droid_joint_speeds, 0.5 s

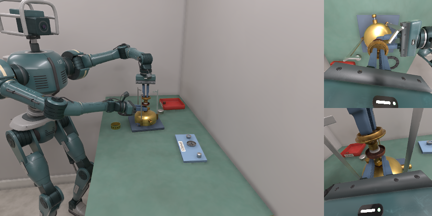R joints 72 -12 -102 69 -13 -30 -84, 497 307 106, 58 79 -21, 81 -59 0, 22. L joints 113 52 -110 88 -76 89 -26, 502 314 189, 0 0 -100, -86 -51 0, 8. Torso joints 408. Base. Camera 1127 -662 590, -43 82 -38, 88 48 4

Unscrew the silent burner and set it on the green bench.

[0.00, 0.00, 0.00, 0.00, 0.00, 0.00, 0.00, 1.00, 0.14, -0.04, -0.21, 0.00, 0.10, -0.09, 2.21, 1.00, -0.001, 0.000, 0.000, 0.000]
